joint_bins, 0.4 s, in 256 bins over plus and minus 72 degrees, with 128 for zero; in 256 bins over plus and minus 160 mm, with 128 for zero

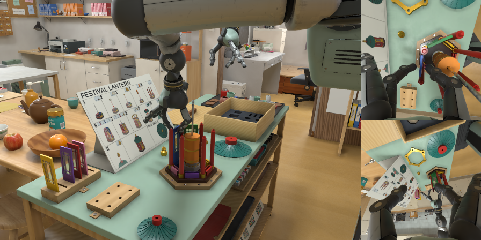R joints 125 76 -124 97 -71 32 -50, 503 -395 1127, 11 48 -87, -97 24 1, 59, tips 0 -39 145, 23 102 130, 0 37 146, -23 102 129. L joints 84 19 -98 96 -68 -7 163, 509 -9 963, 7 -20 -98, -100 3 -7, 18, tips 0 19 145, 23 -99 133, 0 -17 146, -23 -101 130. Torso joints 841. Base. Camera 78 792 1310, 43 -84 -33, -89 -46 1

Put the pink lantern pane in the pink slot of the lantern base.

128 128 128 128 128 128 128 119 128 128 128 128 128 128 128 128 128 128 128 128 128 128 128 128 128 128 128 37 128 128 128 128 126 127 128 128 128 128 127 128 128 128 128 128
